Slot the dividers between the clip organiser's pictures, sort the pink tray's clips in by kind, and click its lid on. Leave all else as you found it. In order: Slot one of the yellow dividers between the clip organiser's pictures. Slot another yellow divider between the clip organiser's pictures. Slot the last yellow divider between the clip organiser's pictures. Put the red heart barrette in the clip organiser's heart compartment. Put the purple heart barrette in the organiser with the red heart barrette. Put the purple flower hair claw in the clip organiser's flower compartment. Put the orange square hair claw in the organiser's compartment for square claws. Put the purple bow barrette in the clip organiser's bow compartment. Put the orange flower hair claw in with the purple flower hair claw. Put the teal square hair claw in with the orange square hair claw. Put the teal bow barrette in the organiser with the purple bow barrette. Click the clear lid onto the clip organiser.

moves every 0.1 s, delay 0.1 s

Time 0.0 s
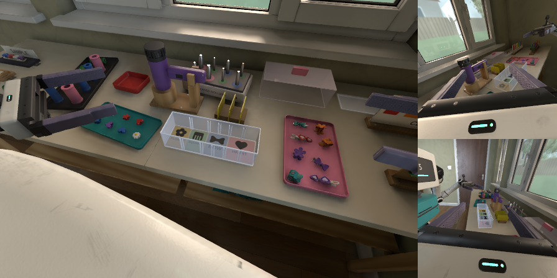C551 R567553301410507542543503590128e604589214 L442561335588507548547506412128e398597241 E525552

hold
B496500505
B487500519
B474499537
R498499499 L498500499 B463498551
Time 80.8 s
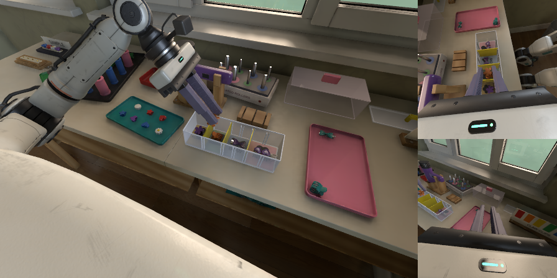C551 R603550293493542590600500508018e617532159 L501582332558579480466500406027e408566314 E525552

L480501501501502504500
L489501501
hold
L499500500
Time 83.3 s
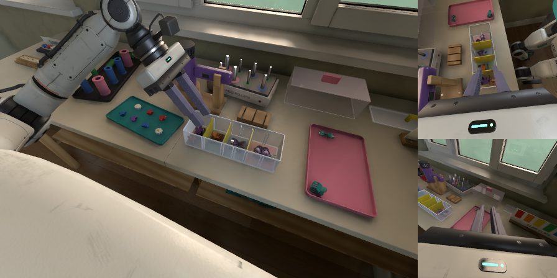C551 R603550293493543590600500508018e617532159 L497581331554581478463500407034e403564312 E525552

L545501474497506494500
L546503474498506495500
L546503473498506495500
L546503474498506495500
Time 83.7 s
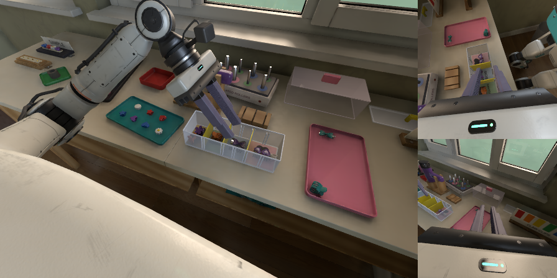C551 R603550293493543590600500508018e617532159 L517581320558576470454499411037e416569316 E525552

L545503474498506496500
L545503474498506497500
L545504475499505497500
L545503475499505497500
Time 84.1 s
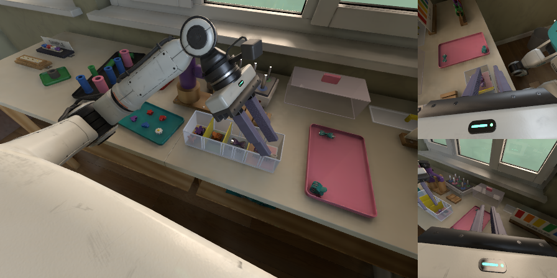C551 R603550293493543590600500508018e617532159 L537583308558572462446499416037e433573318 E525552

L545503474499506498500
L545504474499506498500
L543505476500505498500
L538507478500505499500
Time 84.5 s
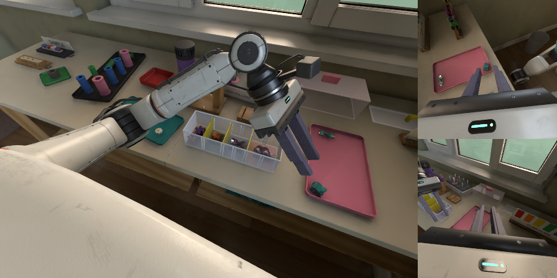C551 R603550293493543590600500508018e617532159 L559585295556570455438500422037e456574317 E525552

L525511486
L512514493500501500500
L503512499
L500507500
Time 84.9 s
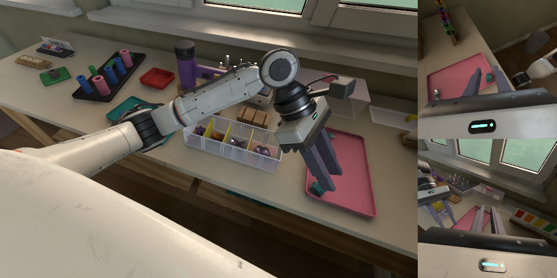C551 R603550293493543590600500508018e617532159 L566590291554570453435499424037e462575315 E525552

L499503501
hold
L500500500
hold
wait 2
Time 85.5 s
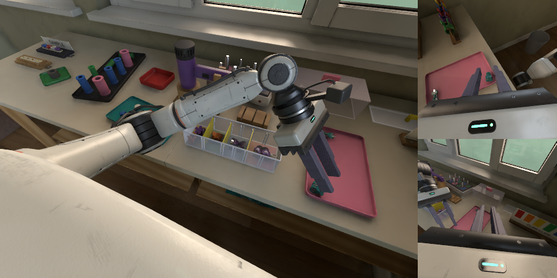C551 R603550293493543590600500508018e617532159 L566591291555570453435500424037e462576315 E525552

L500510500500499500500
L500519500500498500500
L500521500
L501516500500499499500
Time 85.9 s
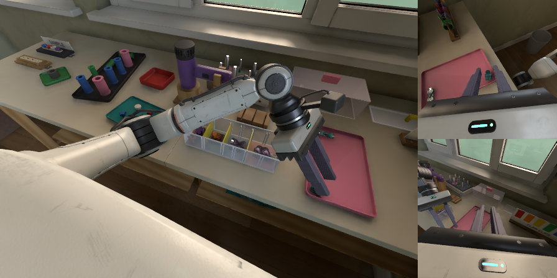C551 R603550293493543590600500508018e617532159 L566596291555570454437500423037e460578313 E525552

L500510500
hold
hold
L500500500500500500478
hold
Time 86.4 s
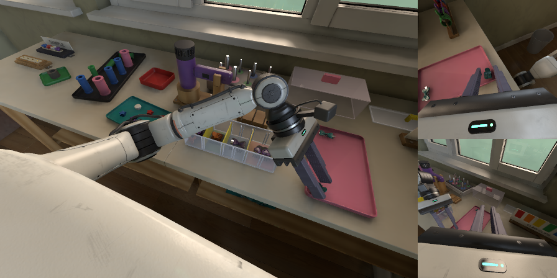C551 R603550293493543590600500508018e617532159 L566599291556569455437500422037e459580312 E525552

hold
hold
hold
hold
L500500500500500500493
hold
L500500500500500500504
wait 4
L500486500
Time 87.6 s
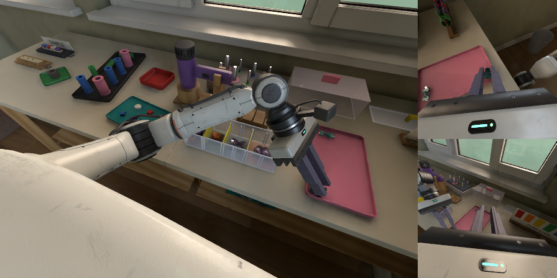C551 R603550293493543590600500508018e617532159 L566599291556569455437500422020e459580312 E525552

L500471500
L496462502501499501500
L490462506501499502500
L476471515502497503500
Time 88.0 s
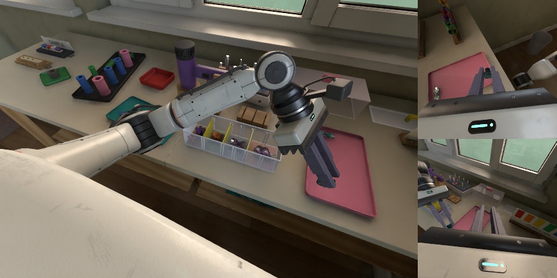C551 R603550293493543590600500508018e617532159 L565587292556570456438500422020e461576315 E525552

L463482523503495505500
L454492527504493506500e466489512
L452498528504493508500e462489510
L451501528504494509500
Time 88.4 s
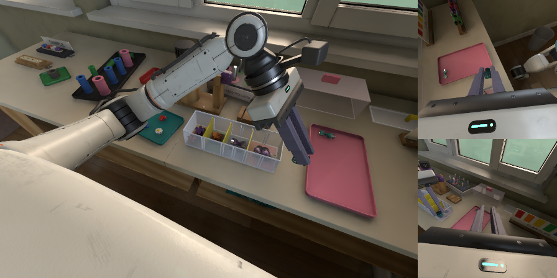C551 R603550293493542590600500508018e617532159 L548580302554576465445500416020e451570320 E525552

L451501529505494509500
L451501529505493510500
L451501529505493511500
L452502529506493512500e468479504
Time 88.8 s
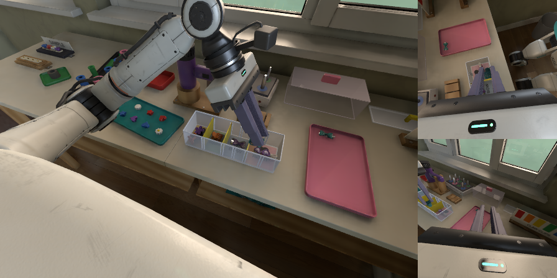C551 R603550293493542590600500508018e617532159 L527580315546585476454499411020e435565323 E525552

L453502527506494512500e467475503
L462501522504495509500e476479501
L474500515503496506500e484484500
L485501509502498504500e489488500
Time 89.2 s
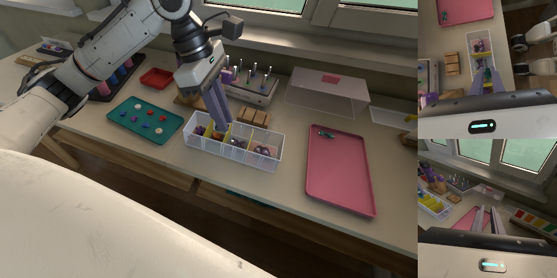C551 R603550293493543590600500508018e617532159 L508581325535593486462500407020e422556323 E525552

L492500505501499503500e492492500
L497500502e496496500
hold
hold
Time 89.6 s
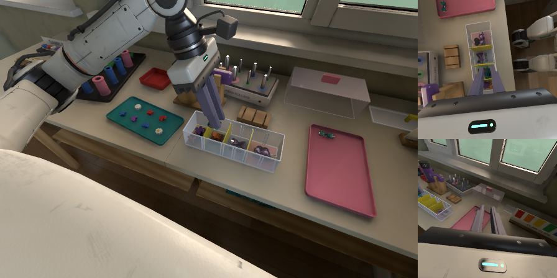C551 R603550293493543590600500508018e617532159 L505581327532594488464500407020e418553323 E525552

L500512500
L499523501
L499529501
L500529500
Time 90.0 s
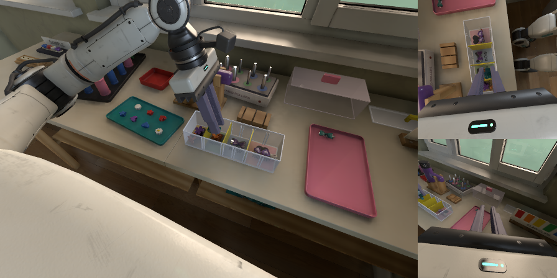C551 R603550293493543590600500508018e617532159 L505589327531594487464500407020e416556322 E525552

L500527500
L500523500500500499510
L500513500500500499506
L500504500
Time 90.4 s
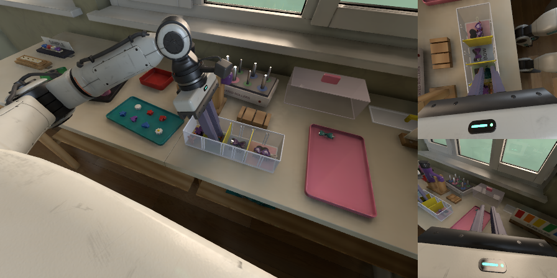C551 R603550293493543590600500508018e617532159 L505599327532594487464500407020e414560320 E525552

hold
hold
hold
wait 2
L500486500
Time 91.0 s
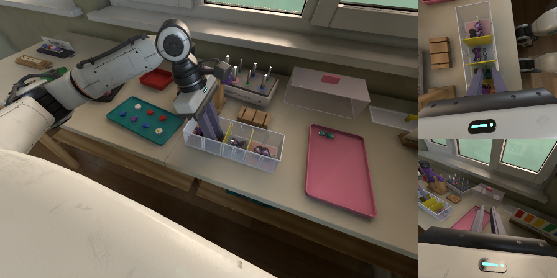C551 R603550293493543590600500508018e617532159 L505599327532594487464500407026e414560319 E525552

L500472500
L502463500
L507463500499500499497
L525474502498500494500
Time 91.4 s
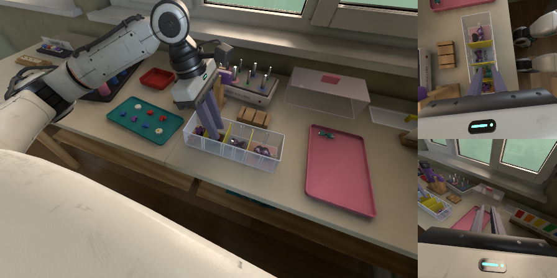C551 R603550293493543590600500508018e617532159 L505589327532594488464500407026e416556322 E525552

L544488504496499490500
L554498505495499488500
L556501505496500487500
L555503505496500487500
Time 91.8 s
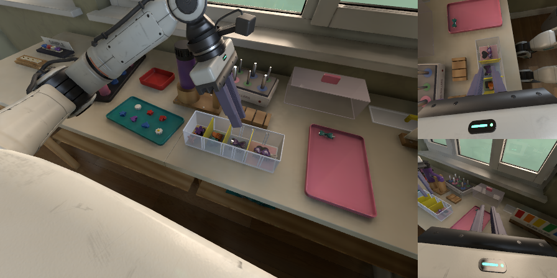C551 R603550293493543590600500508018e617532159 L521581329543588483464499407023e427557325 E525552

L555504506496499488500
L555504506497499489500e532506500
L555504506497499490500
L555503507497499491500
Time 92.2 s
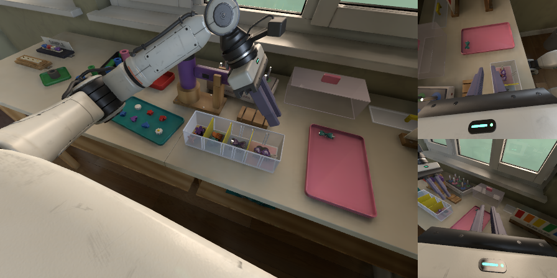C551 R603550293493543590600500508018e617532159 L545582331558579477464499407023e442561325 E525552

L555504506498499491500
L554504506498499492500
L553505506498499492500
L552505507499499493500
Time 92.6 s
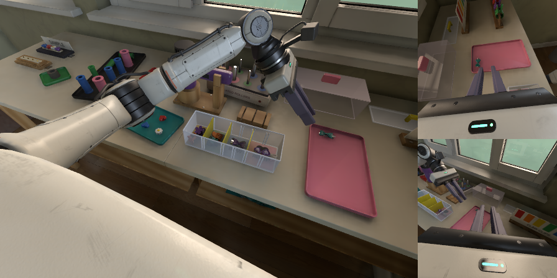C551 R603550293493543590600500508018e617532159 L572584334568569473464499407023e464561321 E525552

L548507507499498494500
L532512504
L515515503
L505513502
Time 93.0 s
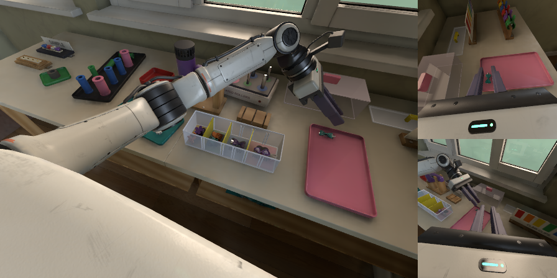C551 R603550293493543590600500508018e617532159 L588587335572564473465499406023e475560317 E525552

L501508501500500499500
L500504500
hold
hold
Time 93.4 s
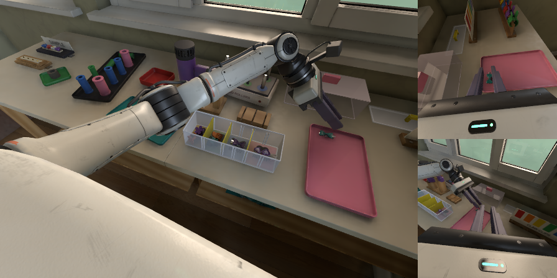C551 R603550293493543590600500508018e617532159 L590591336573563473465500406023e477561316 E525552

hold
L500512500500499500500
L501523500
L500526500500499500500
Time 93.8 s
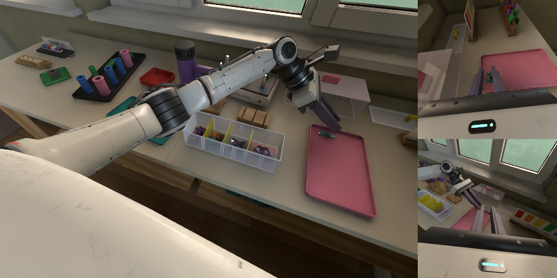C551 R603550293493543590600500508018e617532159 L590596336573563474466500406023e476563315 E525552

L500522500
L500514500
hold
hold
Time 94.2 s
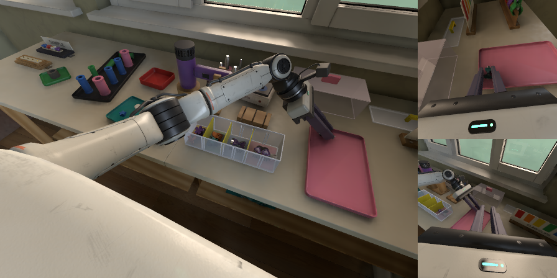C551 R603550293493543590600500508018e617532159 L590602336573563474467500406023e476566314 E525552

L500500500500500500477
hold
hold
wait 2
L499501500
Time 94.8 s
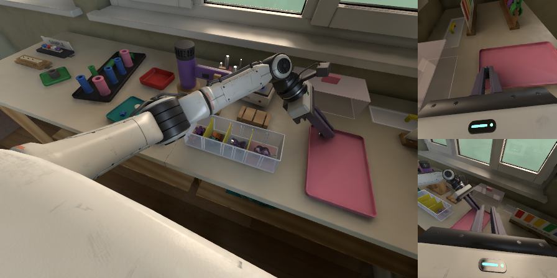C551 R603550293493543590600500508018e617532159 L590601336574562474467500406007e477566314 E525552

hold
hold
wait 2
L499488500
L499473500e496487508
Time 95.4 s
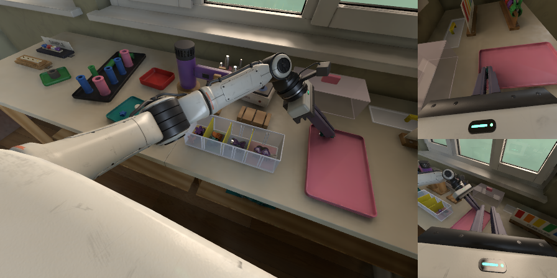C551 R603550293493543590600500508018e617532159 L590601336574563474467500406006e476566314 E525552

L496461499
L489460498
L474468495
L458481491500501501500
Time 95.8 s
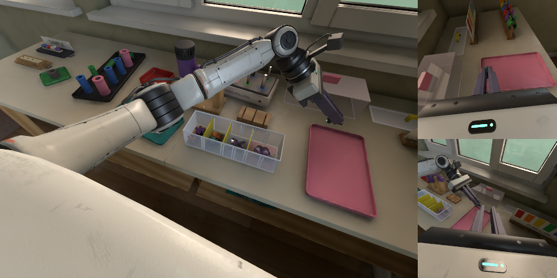C551 R603549293493543590600500508018e617532159 L586585335573563475467500406006e473561318 E525552

L449492489
L446497488500502502500
L445500488501502505500
L444501488501502506500
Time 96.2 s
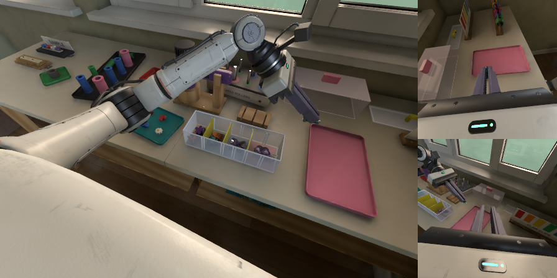C551 R603549293493542590600500508018e617532159 L561581330571566475466501406006e449566322 E525552

L444501489502501507500e456497502
L444502489502501509500e457492501
L444502488503502510500
L446503489503502510500
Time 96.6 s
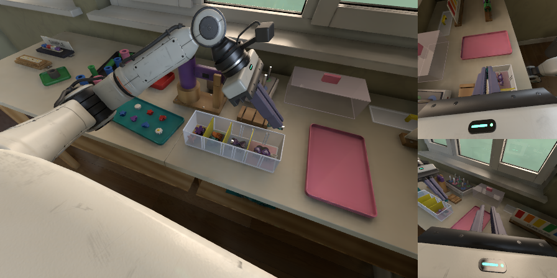C551 R603549293493542590600500508018e617532159 L540581326564574477466501406006e434565323 E525552

L457503492502501509500
L469502495501501507500
L481501497501501505500
L490500498
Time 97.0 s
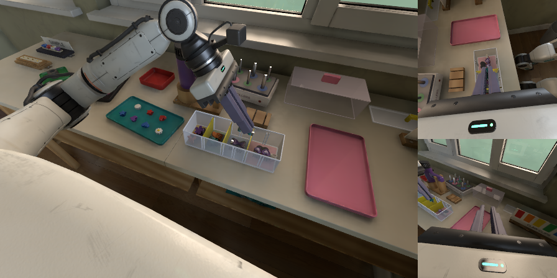C551 R603550293493543590600500508018e617532159 L523582323555581479465500407006e421562321 E525552

hold
hold
L500501500
hold
hold
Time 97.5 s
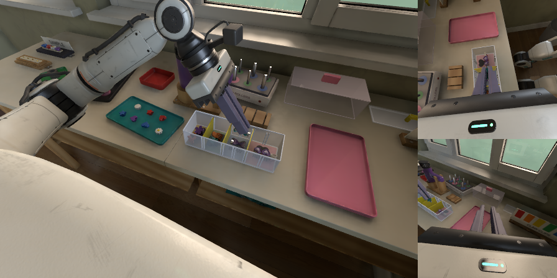C551 R603550293493543590600500508018e617532159 L521582322554582479464500407006e420561321 E525552

hold
L500511499
L501523499
L501528499
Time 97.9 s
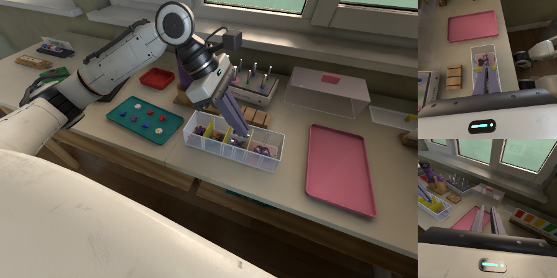C551 R603550293493543590600500508018e617532159 L521585322554582479464500407006e419562321 E525552

L501529500
L500527500
L500523500501500500510
L500514500
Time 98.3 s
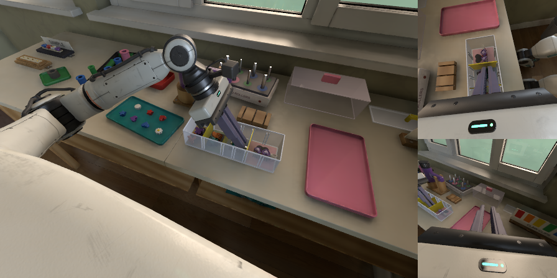C551 R603550293493543590600500508018e617532159 L521598322554582479464500407006e417567317 E525552

hold
hold
hold
hold
L500488501
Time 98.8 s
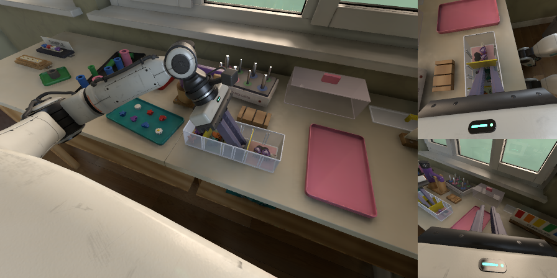C551 R603550293493543590600500508018e617532159 L522600322554582480464501407016e417568317 E525552

L500475501
L500466500
L498463500
L491464503498500498500
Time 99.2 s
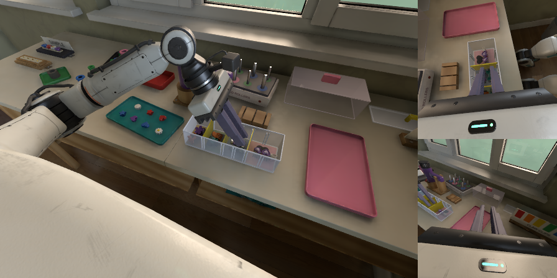C551 R603550293493543590600500508018e617532159 L521591322554582480464501407016e418565319 E525552

L482468508497499495500
L471476513497498491500
L463485516496497489500
L461491517496497489500
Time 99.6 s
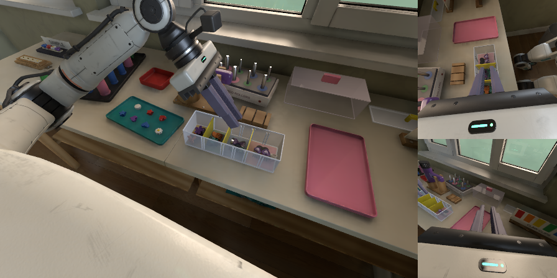C551 R603550293493542590600500508018e617532159 L514577325560577479466501406016e411561318 E525552

L464494517496497490500
L474496512497498493500
L483498508498499496500
L490500505499500498500
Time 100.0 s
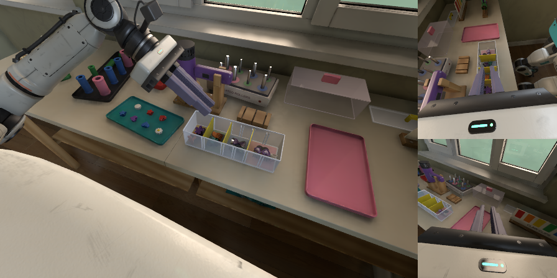C551 R603549293493542590600500508018e617532159 L499574332572566478470500405016e394559307 E525552

L495500503500500499500
L498500501
hold
hold
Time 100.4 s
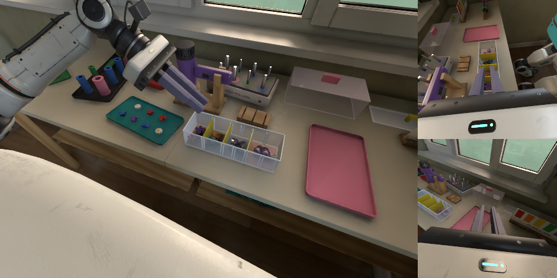C551 R603550293493543590600500508018e617532159 L496573333573565477470500405016e392558306 E525552

hold
B500500501
B502500509
B507500525
L499501501 B513500542
R499501502 L499501501 B517501555
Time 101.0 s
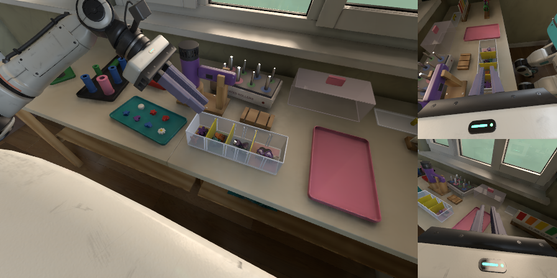C551 R603549293493542590600500508018e618532162 L496573333573565478470500405016e390558305 E525552

R499500502 B519501563
L499500500 B519501565
B519501563
B517501555
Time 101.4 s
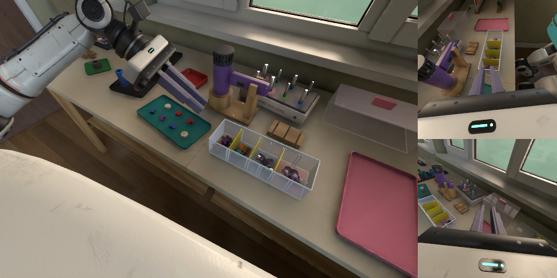C551 R603550294493543590600500508018e617532159 L495573333573565477470500405016e391558305 E525552

B513501543
B507501527
R501500498 L501500499 B502500511
hold
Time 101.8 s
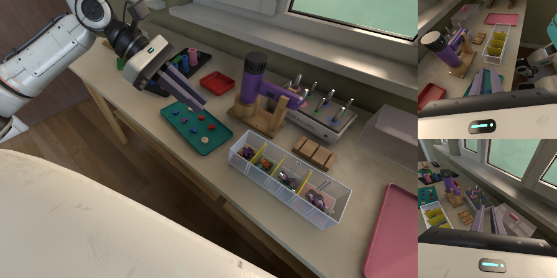C551 R603550294493543590600500508018e617532159 L495574333573565477470500405016e391558305 E525552

hold
R500500500
L500500500
hold
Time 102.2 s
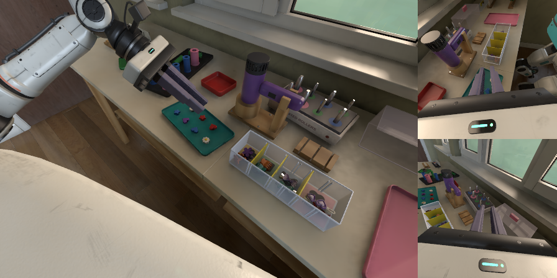C551 R603550293493543590600500508018e617532159 L496574333573565477470500405016e392558305 E525552

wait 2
E491498
E467492
E434484
E401476
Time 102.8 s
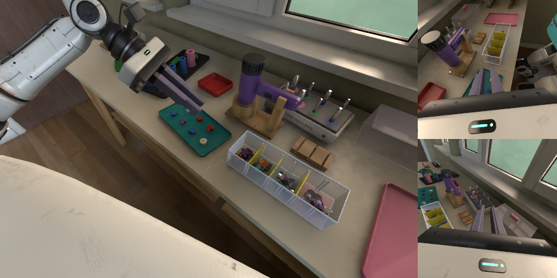C551 R600550298489543590599500512018e620532164 L491574333574565480474500403016e388558301 E523551

E377471
E365468
E368469
E386473
